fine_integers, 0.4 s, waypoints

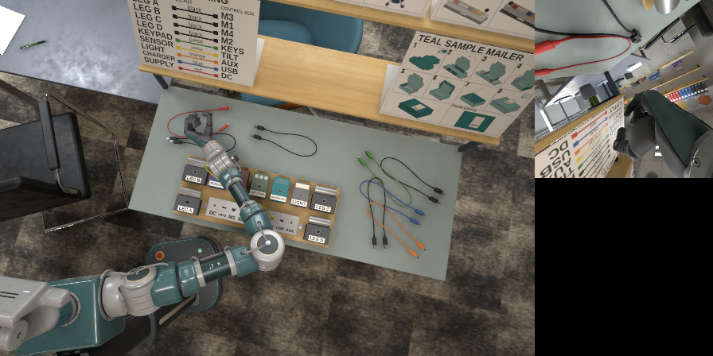R 614 -319 1038, 98 -11 15, 16 88 -45, 12, tips 18 28 106, 18 66 108, 6 43 74, -10 40 66, -22 39 59. Base. Camera 165 -507 2155, 16 -1 -99, -13 -99 -1
61389,-31875,103789,-2607,14162,-4798,1160,1755,2777,10590,1773,6561,10770,584,4314,7367,-983,4015,6583,-2157,3923,5933,0,0,0

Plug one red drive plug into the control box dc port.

61035,-32682,103710,-2552,14178,-4765,1135,1657,2733,10593,1798,6552,10776,580,4321,7384,-990,4020,6563,-2122,3916,5940,86,362,-8
